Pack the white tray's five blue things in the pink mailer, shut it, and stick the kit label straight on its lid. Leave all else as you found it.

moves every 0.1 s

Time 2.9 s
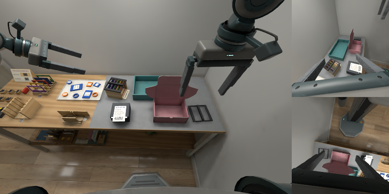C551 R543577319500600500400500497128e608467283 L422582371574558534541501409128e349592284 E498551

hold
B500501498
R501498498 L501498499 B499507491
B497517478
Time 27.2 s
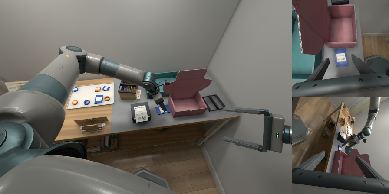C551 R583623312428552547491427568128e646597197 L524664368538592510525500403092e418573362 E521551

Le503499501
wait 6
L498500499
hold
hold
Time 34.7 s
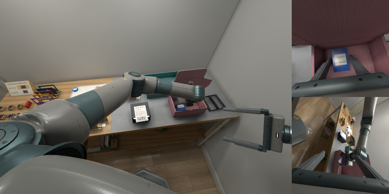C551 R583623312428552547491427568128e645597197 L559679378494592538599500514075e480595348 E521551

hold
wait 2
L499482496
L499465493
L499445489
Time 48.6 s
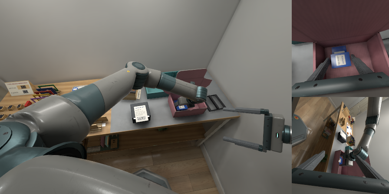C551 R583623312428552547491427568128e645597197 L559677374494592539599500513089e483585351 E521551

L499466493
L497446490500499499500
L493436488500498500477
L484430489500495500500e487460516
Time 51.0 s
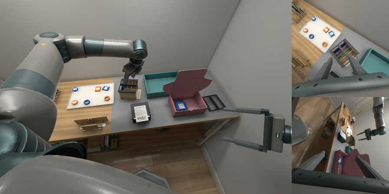C551 R583623312428552547491427568128e646597197 L465636398469592523559500581066e405559360 E521551

L432525527501483500500
L433527526500484501500
L434528527500485501500e477508488
L434530526500486500500e480508489
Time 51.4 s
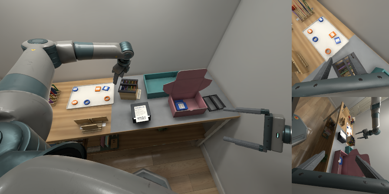C551 R584623312429552547491427568128e646597197 L444644407465592516544501590066e395563356 E521551

L434529526501486500500
L435530525501487500500
L439530524501488500500
L449533520501491500500
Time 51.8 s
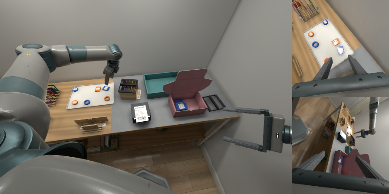C551 R584623312429552547491427568128e646597197 L425654415463592511530501595066e390566353 E521551

L462534514501493500500
L478526507501495500500
hold
hold
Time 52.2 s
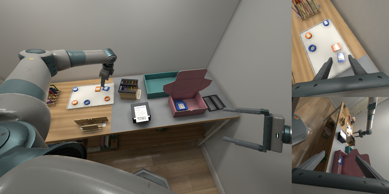C551 R584623312429552547491427568128e646597196 L415663419462592509523500597066e390570352 E521551

L499500499
hold
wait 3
L501499499
hold
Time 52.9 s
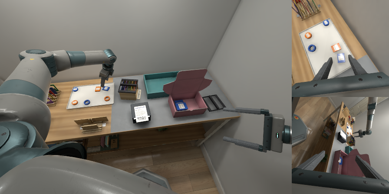C551 R584623312429552547491427568128e646597197 L415664419462592509523500597066e390570352 E521551

hold
L499511500500501500500
L497523501
L495534501500502500500
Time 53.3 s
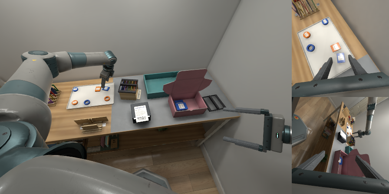C551 R584623312429552547491427568128e646597197 L414667420462592509524500597066e390572352 E521551

L494536501
L494532501
L495525500
L496515500
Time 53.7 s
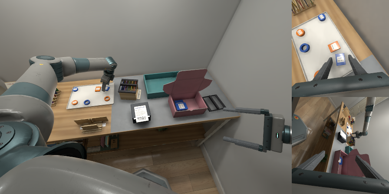C551 R584623312429552547491427568128e646597196 L413678420462592509525500597066e393577352 E521551

hold
hold
hold
L500499499500501500469
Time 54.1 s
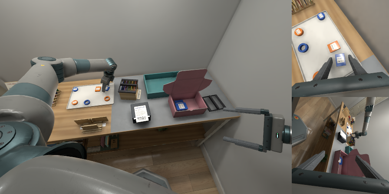C551 R584623312429552547491427568128e646597197 L413679420462592510525500597066e394578352 E521551

hold
hold
hold
L500498499
L500493499
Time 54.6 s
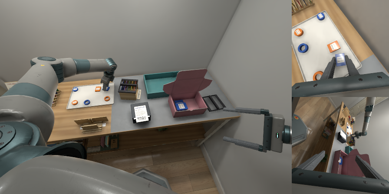C551 R584623312429552547491427568128e646597197 L413679420462592510526500597039e393578351 E521551

L500486499
L499474500e496484503
L499466499e493481502
L499470499
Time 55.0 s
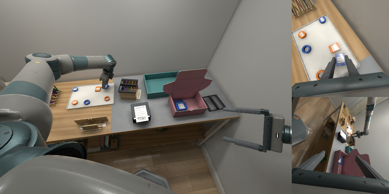C551 R583623312428552547491427568128e646597196 L413671420462592510526500597039e392574352 E521551

hold
hold
hold
hold
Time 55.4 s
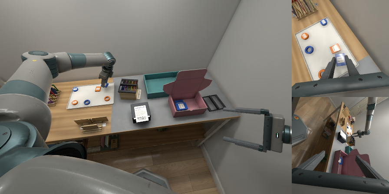C551 R584623312429552547491427568128e646597197 L413669420462592510526500597039e390572351 E521551

hold
L508489487500502500500
L518478475500504500500
L528467463500507500500
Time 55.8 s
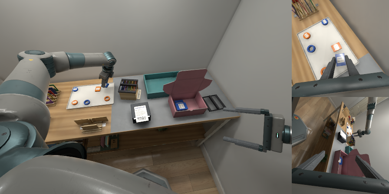C551 R584623312428552547491427568128e646597196 L416665416463592511528500596039e388571351 E521551

L534462456500510500500
L538460453500512500500
L542461452499513500500
L546462453499514500500
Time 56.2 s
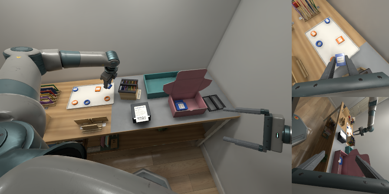C551 R584623312428552547491427568128e646597197 L427653402464592516540499592039e383566348 E521551

L550465455499514500500e508488507
L554469457499515500500e517490512
L558473460499516500500e524491516
L563479464499517500500
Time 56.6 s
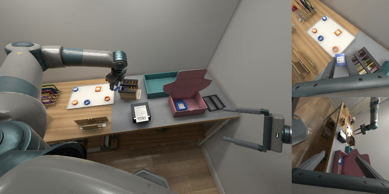C551 R584623312428552547491427568128e646597197 L444644389467592522554500584039e385562351 E521551

L566485468500517500500
L570493474500517500500
L573499479500518500500
L574503484500518500500e561507523
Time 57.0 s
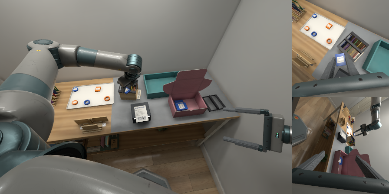C551 R583624312429552547491427568128e646597197 L466642381471592527569500572039e399564357 E521551

L575506486500518500500
L575507488500518500500
L575508488500518499500
L575508489500518499500
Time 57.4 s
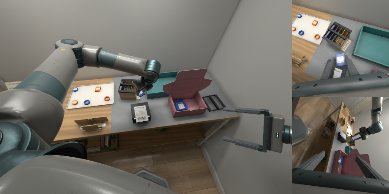C551 R583623312428552547491427568128e646597197 L489644378477592532582501558039e419566363 E521551

L575508489500518499500e564506508
L575507490500517499500
L575507490500517499500
L575506490500517499500
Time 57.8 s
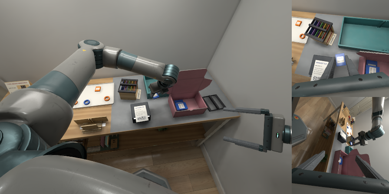C551 R583623312428552547491427568128e646597197 L512646375483592535591501542039e439568365 E521551

L575506490500516499500
L575506490500515499500
L575506490500514499500e565504489
L574506490500514499500e565503486
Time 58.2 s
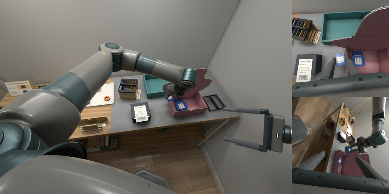C551 R583623312428552547491427568128e645597197 L536649371489592537596501526039e459570363 E521551

L572507490501513499500
L562511493501511499500
L549514495501509499500
L530512498
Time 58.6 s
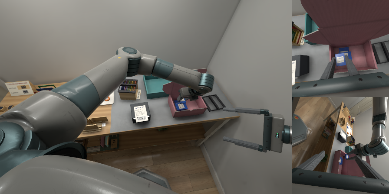C551 R583624312428552547491427568128e645597197 L555653369493592538599501515039e476572358 E521551

hold
hold
hold
hold
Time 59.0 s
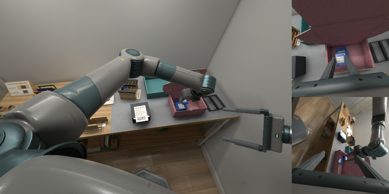C551 R583623312428552547491427568128e645597197 L558654369495592539599500513039e479573356 E521551

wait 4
L498499500
hold
hold
L498516503
L497533506
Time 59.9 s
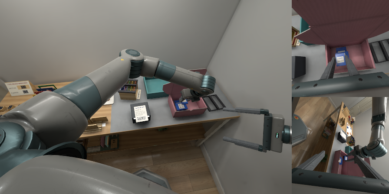C551 R583623312428552547491427568128e645597197 L558656370495592539599500514039e479574356 E521551

L497547509
L498548510
L498542508
L498533506
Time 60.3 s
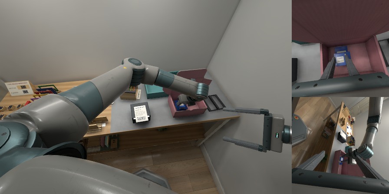C551 R583623312428552547491427568128e645597197 L557671373494592538599500514038e480582353 E521551

L498521504
L498510501500501500510
L498503500
hold
hold
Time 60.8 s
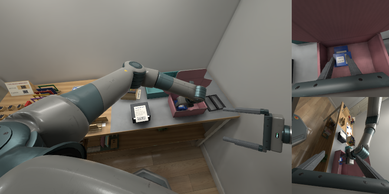C551 R583623312428552547491427568128e645597197 L557675373495592539599500513048e480585352 E521551

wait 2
L499483497
L499466494e499481507
L497447491e495469512
L492437490500499500521e490462515
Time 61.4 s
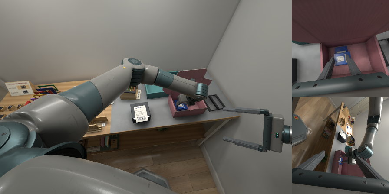C551 R583624312428552547491427568128e645597197 L557667372495592539599500513048e479581354 E521551

L482432493
L471432498500498500500
L457438503500497500500
L447445506500497500500
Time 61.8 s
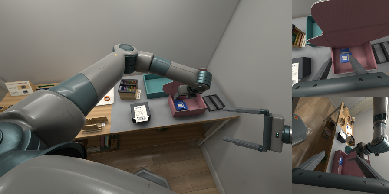C551 R583623312428552547491427568128e645597197 L550647371495592539599500514069e471568360 E521551

L437456508500497501500
L432465508499497501500
L427476508499496501500
L424485508499496500500e430486507
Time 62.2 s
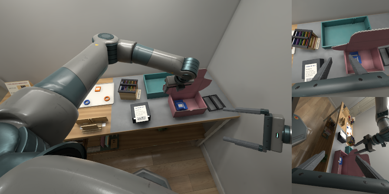C551 R583623312428552547491427568128e645597197 L531635374494592539599500517069e453561365 E521551

L422493507500496500500
L422500507500496500500
L422507505500496501500
L423512504499496501500
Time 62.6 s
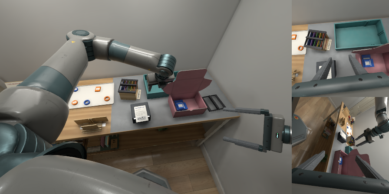C551 R583623312428552547491427568128e646597197 L507634376492592538598499521069e430559366 E521551

L423516504500496501500e431506486
L424517504500496501500e431503483
L424518504500496500500
L424518503500496500500
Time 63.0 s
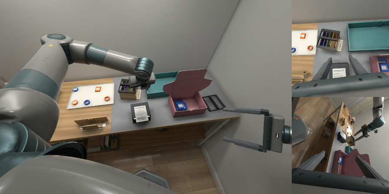C551 R583624312428552547491427568128e646597197 L484639378490592538597500525069e408561361 E521551

L424517503500495500500
L424516503e434501467
L424516503500496500500e437498464
L424516502500496501500e439496462
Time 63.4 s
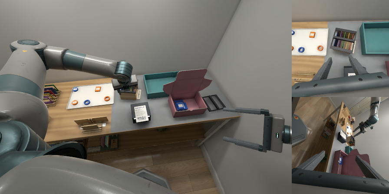C551 R584623312428552547491427568128e646597197 L461645380489592538596500529069e386561351 E521551

L424515502500496500500e441495458
L424514502500496500500
L424513502500496500500
L423513502500496500500
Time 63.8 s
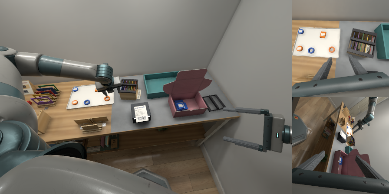C551 R584623312428552547491427568128e646597197 L438649381487592537594500533069e368560338 E521551

L423513501500496501500
L423512502500496501500
L424512502
L424511502500497500500
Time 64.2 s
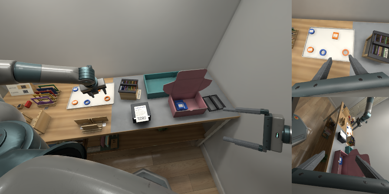C551 R584623312429552547491427568128e646598197 L414654382485592536593500537069e354558323 E521551

L425511501500497500500
L428512501
L442518502501498500500
L458524504501498500500
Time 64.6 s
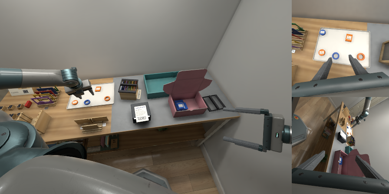C551 R584623312429552547491427568128e646598197 L392658383485592535592500539069e346555310 E521551

L476521503
L488513502
hold
hold
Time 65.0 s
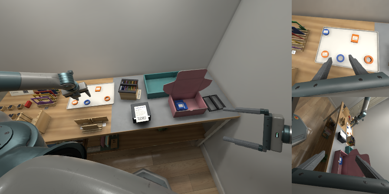C551 R584623312429552547491427568128e646598197 L386664384484592536591500541069e346556309 E521551

hold
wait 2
L501499499
hold
hold
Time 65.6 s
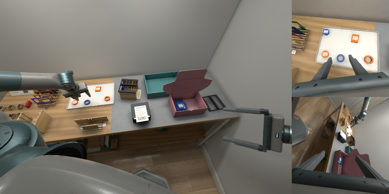C551 R584623312429552547491427568128e646598197 L386664384484592536591500541069e346556309 E521551

L500511500
L498524502
L497534503
L497535504e512510520
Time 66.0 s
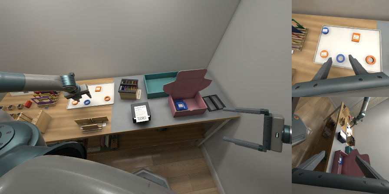C551 R584623312429552547491427568128e646598197 L385669385484592536591500541069e347557312 E521551

L497531503
L498524503
L499515502
L500508500
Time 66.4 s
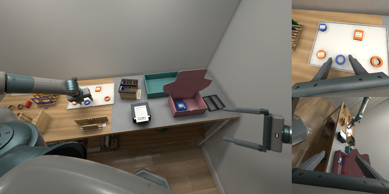C551 R584624312429552547491427568128e646598197 L385678386484592536591500541069e350560316 E521551

hold
hold
hold
L500499499500500500468
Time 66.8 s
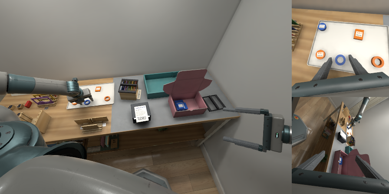C551 R584624312429552547491427568128e646598197 L385679386484592536591500541069e351560317 E521551

hold
hold
hold
L500498499
L500493499500500500495
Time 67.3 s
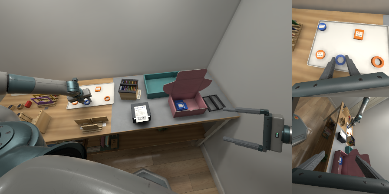C551 R584624312429552547491427568128e646598197 L385679386484592536591500541042e351560317 E521551

L500486499
L500473500
L500465500
L500470499
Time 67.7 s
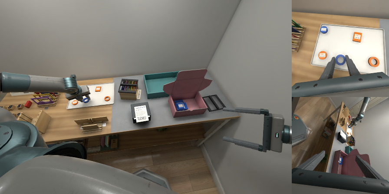C551 R584624312429552547491427568128e646598197 L385672386484592536591500541042e349558314 E521551

hold
L500492499
hold
hold
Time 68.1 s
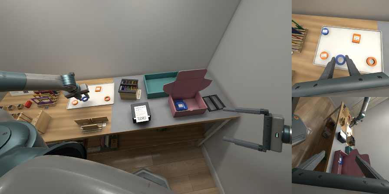C551 R584624312429552547491427568128e646598197 L385669386484592536591500541042e347557312 E521551

hold
L516492494500502500500
L533484489500503500500
L551477484500506500500
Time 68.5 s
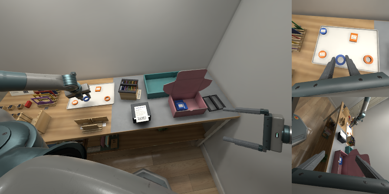C551 R584623312429552547491427568128e646598197 L390666385485592536592500539042e348557312 E521551

L561474482500507500500
L567474482500508500500
L571475483500509500500e518505528
L572477485500510500500e522505533
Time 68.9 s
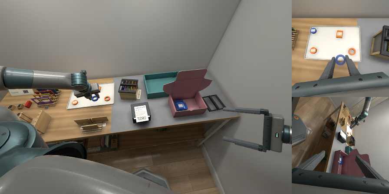C551 R584624312429552547491427568128e646598197 L410658379488592537595500531042e351558318 E521551

L574480486500511500500e528505539
L574483488500511500500e533505543
L575486489500511500500
L576488492500512500500
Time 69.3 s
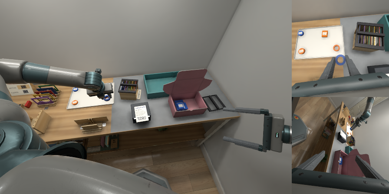C551 R584623312429552547491427568128e646598197 L433653376492592539598500519042e360560330 E521551

L576491493500512500500
L577494495500513500500e554510547
L577497497500513499500e559509545
L577499499500513499500
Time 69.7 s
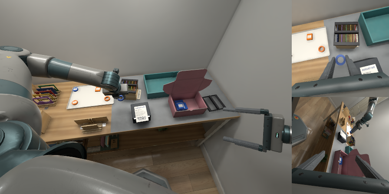C551 R584623312429552547491427568128e646598197 L457652374497592539600500506042e376563344 E521551

L578501500500513499500
L577501500500513499500
L577502501500513500500e567509532
L577501501500514500500e567507528
